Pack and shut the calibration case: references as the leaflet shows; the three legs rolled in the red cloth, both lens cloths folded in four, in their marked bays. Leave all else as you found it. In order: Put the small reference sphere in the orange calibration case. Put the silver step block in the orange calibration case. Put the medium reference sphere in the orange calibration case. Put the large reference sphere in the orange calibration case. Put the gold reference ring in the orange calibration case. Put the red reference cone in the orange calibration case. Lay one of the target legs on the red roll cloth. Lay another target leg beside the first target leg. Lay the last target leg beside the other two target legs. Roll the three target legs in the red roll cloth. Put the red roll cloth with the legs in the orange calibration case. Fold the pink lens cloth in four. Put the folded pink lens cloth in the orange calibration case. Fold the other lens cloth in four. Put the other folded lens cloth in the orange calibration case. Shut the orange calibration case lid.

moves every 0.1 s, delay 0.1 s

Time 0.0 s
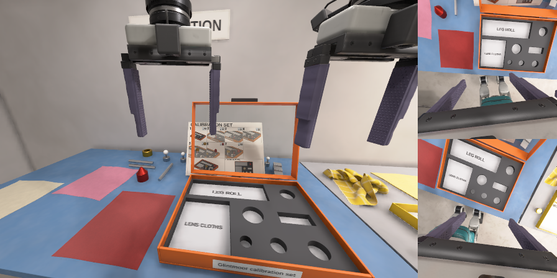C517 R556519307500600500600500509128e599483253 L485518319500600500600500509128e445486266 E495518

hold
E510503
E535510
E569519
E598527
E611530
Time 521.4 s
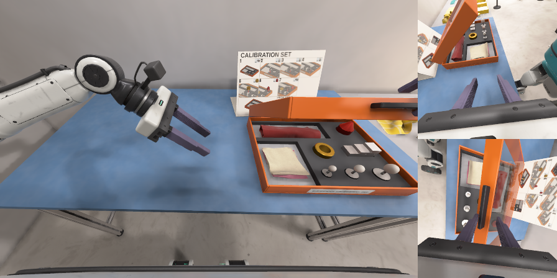C547 R614545319501594534502466594052e637530243 L500575315571571499498500400058e387544282 E500548

R500507495501500500500
R500506497
R500504498501500500500
R500502500501500500497
hold
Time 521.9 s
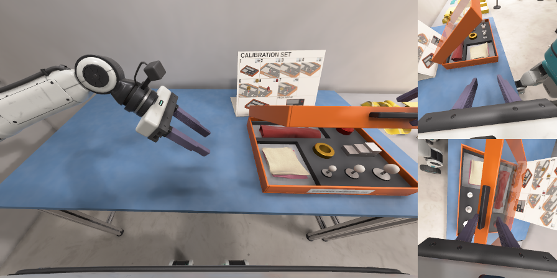C547 R614548316501593536502464593052e638531238 L500575315571571499498500400058e387544282 E500548

hold
hold
R500500502500500500497
hold
R500500502500500500497
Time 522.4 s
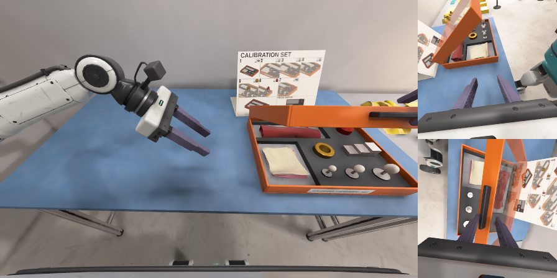C547 R614548316501593536502464593047e638531238 L500575315571571499498500400058e387544283 E500548

hold
hold
R500502500501500500500
R500505498502500500500
R500508496502500500500
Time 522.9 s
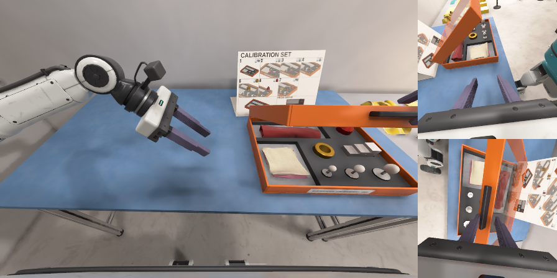C547 R614549316501593536502464593045e638531237 L500575315571571499498500400058e387544282 E500548

R500511494502500500506
R500514493503500500500
R500517492503499500509
R500517491503499500500
R500517491504500500500
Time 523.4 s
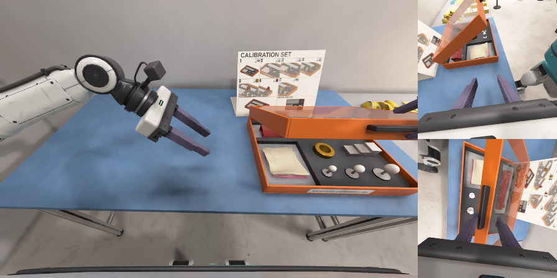C547 R614555312501592539501460592054e639533227 L500575315571571499498500400058e387544282 E500548

R500518492503500500500
R500518493503500500504
R500518494503500500500e496506476 Le500499500
R500518493504500500500e494507475
R500519494504500500500
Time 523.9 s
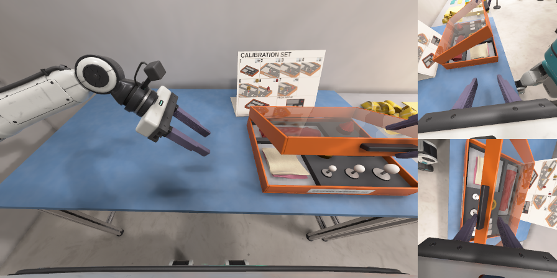C547 R614565307501589545502455589059e637535213 L500575315571571499498500400058e387544283 E500548

R500519495503500500504
R500519496503500500500 L500501501
R500518496504500500500
R500518497504500500500
R500518498503500500504
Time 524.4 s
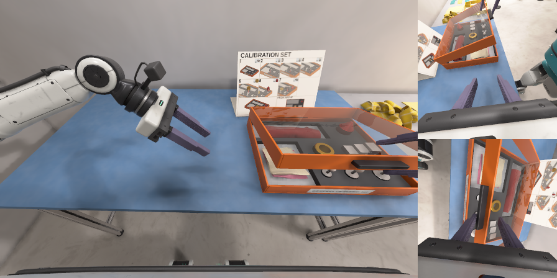C547 R614576303501586550502450586063e634537200 L500575315571571499498500400058e387544283 E500548

R500518499503500500500
R500516499503500500500e494503488
R501513500503500500500e495506490
R501511501503500500500e495503491
R501509502503500500500
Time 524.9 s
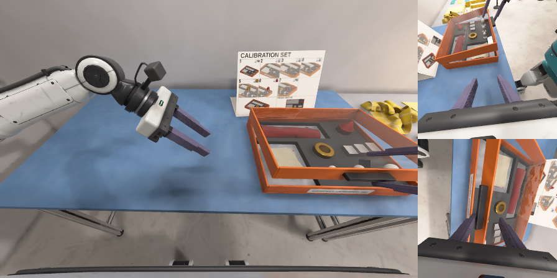C547 R614585301501584554502446584068e630538192 L500575315571571499498500400058e387544283 E500548

R500507503
R500506503502500500500
R501503504
hold
hold
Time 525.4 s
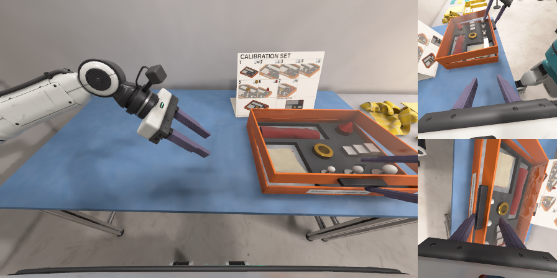C547 R614591300500583556502444583068e629540189 L500577315571571499498500400058e387545282 E500548

hold
R501500505502500499507
R501502506502500499511
R501503507
R501504507503500500514
R500505504
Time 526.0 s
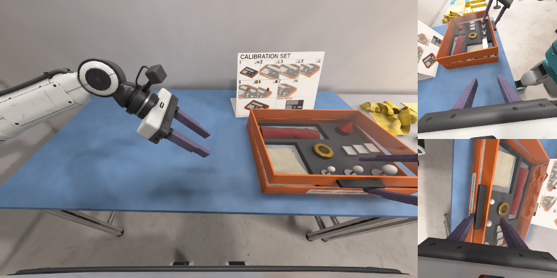C547 R614592301501583556502444583080e629540190 L500576315571571499498500400058e387545282 E500548

R500503504
R500503504502500500500
R500503504
R500502503
R500501503502500500505
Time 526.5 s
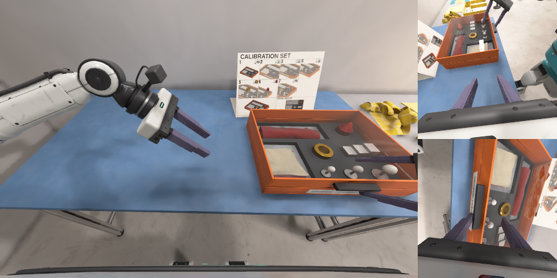C547 R614595301500582557502443582084e629539189 L500576315571571499498500400058e387545282 E500548

R500500502
hold
hold
R500501500
R501500499
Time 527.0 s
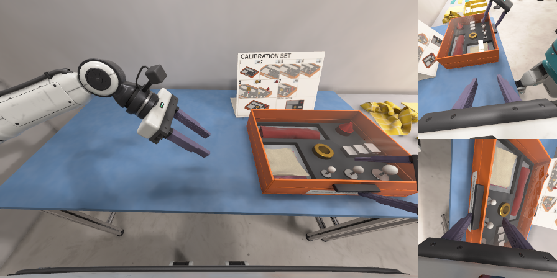C547 R614596301500581558502442581089e628539188 L500577315571571499498500400058e387545282 E500548

hold
R500500499
hold
R500499500500500500510 L500500500500500500506
R501496498 L499499500
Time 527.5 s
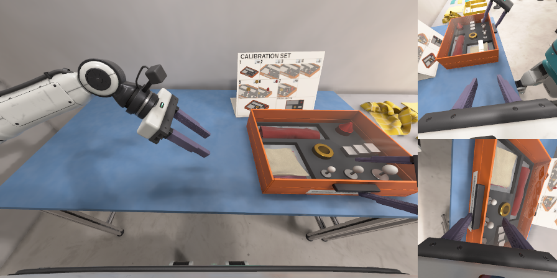C547 R614596301501581558502442581089e628539187 L500577315571571499498500400058e387545282 E500548

R503492495500500500525 L499498500500500500514
R506487493499500500500 L498497500
R508483493498500500507e497504495 L497497500500500500514
R509479497497500500500 L497496500
R511476500495500500506 L497496500500500500511
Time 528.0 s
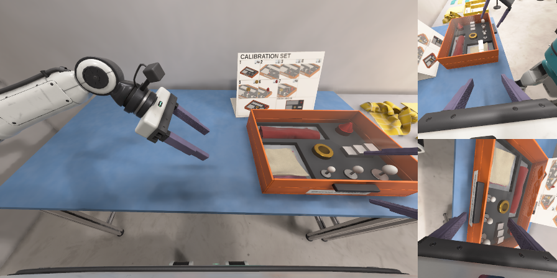C547 R616591298500582557502443582121e626541185 L499576315571571499498500400083e387544282 E500548

R512476501494500500500 L496496500
R512476502495500500500 L496495500500500500511
R512476501495500500500 L497495500
R513476501494500500500e511498522 L497496500500500500510
R514476501494500500500 L496496501
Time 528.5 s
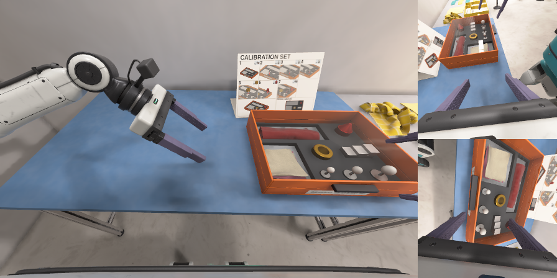C547 R623578298500587549502451587127e631538193 L497574315571571499498500400105e386544281 E500548

R513477501495500500500 L496495501500500500509
R512478501495500500500 L497495500
R511481500495500500500 L498497499500500500504
R509486501497500499500 L498498500
R507490500498500499500 L498498500
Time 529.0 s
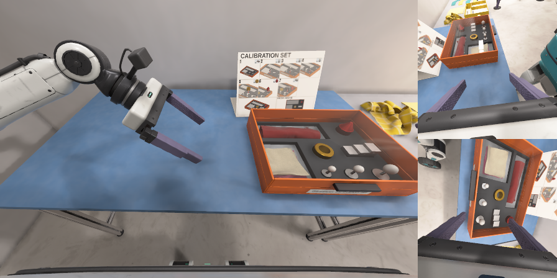C547 R630564298500592540502460592127e636535204 L495570315571571499498500400128e385542280 E500548

hold
R501498500
hold
hold
hold
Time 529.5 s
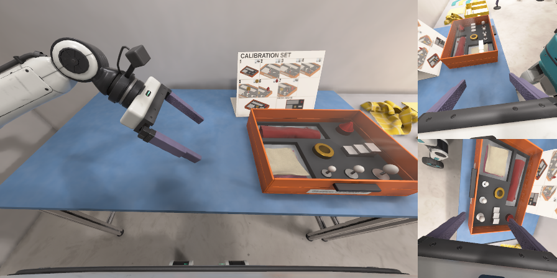C547 R632561299500592538501462592127e636535207 L495570315571571499498500400128e384542280 E500548

hold
hold
hold
hold
hold
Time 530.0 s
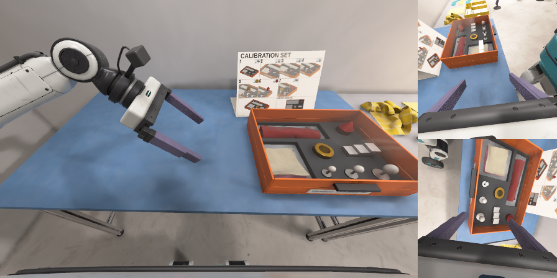C547 R631561299500592538501462592127e636535207 L495570315571571499498500400128e384542280 E500548

done
